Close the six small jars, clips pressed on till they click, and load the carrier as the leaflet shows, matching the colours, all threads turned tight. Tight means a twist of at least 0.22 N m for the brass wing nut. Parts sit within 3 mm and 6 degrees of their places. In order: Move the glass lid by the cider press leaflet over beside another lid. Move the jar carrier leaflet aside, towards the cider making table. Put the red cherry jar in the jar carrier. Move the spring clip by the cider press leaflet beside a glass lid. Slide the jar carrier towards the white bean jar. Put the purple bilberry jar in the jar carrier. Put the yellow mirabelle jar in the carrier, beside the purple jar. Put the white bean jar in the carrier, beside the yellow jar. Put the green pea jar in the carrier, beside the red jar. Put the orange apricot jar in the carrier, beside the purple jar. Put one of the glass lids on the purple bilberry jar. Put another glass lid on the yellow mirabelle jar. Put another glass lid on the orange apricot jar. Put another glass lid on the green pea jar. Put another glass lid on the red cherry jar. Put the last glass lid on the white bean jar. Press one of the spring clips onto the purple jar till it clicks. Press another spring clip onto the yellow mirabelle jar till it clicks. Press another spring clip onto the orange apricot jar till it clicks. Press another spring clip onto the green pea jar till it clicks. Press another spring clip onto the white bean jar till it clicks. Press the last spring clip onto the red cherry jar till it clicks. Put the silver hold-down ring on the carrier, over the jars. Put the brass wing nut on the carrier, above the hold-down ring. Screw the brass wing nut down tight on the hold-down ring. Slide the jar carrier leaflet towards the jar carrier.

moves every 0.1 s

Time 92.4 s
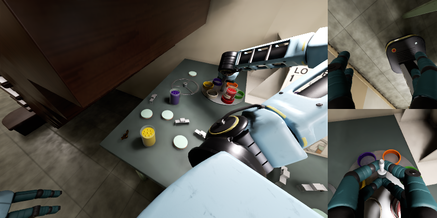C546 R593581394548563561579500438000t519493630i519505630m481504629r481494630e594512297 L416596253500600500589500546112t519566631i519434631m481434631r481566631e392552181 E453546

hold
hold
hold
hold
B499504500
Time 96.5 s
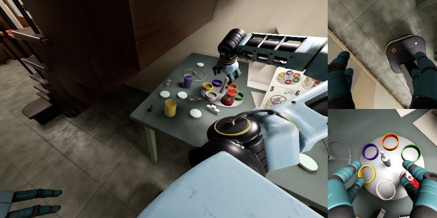C546 R583574388536583542554519418075t518454632i519545631m481545631r481455632e601525298 L416595254500600500589500546112t519566631i519434631m481434631r481566631e392552182 E453546

R465502513492531539500e493515535
R460504517491531539500
R457505520492531539500
R455506525492531540500
R454507529492531539500
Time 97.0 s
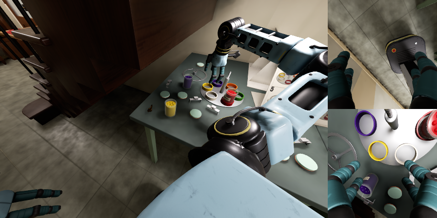C546 R567576395500597523501523403078t518453631i519547631m481547631r481453631e598532312 L416596253500600500589500546112t519566631i519434631m481434631r481566631e392552182 E453546

R455507533492529538500
R458507534493527535500
R465507532495524530500
R473505527496519524500
R483503518498513515500
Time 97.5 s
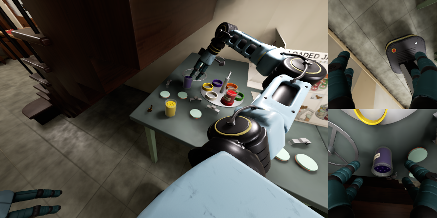C546 R550579407463591520460504408078t518453631i519547631m481547631r481453631e592541324 L416596253500600500589500546112t519566631i519434631m481434631r481566631e393552181 E453546

hold
hold
hold
hold
R493505498
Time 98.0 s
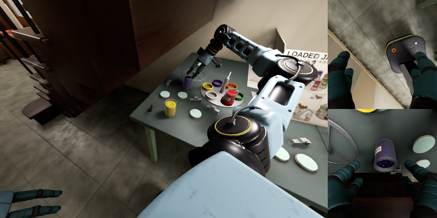C546 R548580410458588521454500411078t518453631i519547631m481547631r481453631e591542325 L416596253500600500589500546112t519566631i519434631m481434631r481566631e392552182 E453546

R486510497
R481514500
R481515503t500506500i500495500m500495500r500504500
R482514506
R484513506t500510500i500490500m500489500r500510500
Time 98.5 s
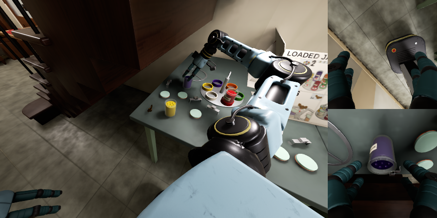C546 R542585411459588521454500411071t518457631i519544631m481544631r481455631e590544327 L416596253500600500589500546112t519566631i519434631m481434631r481566631e393552182 E453546

R489508504t500512500i500488500m500488500r500511500
R494504502t500512500i500488500m500488500r500511500
Rt500508500i500488500m500488500r500512499
Rt500498500i500501500m500489500r500512500
Rt500504499i500494499m500496499r500504499
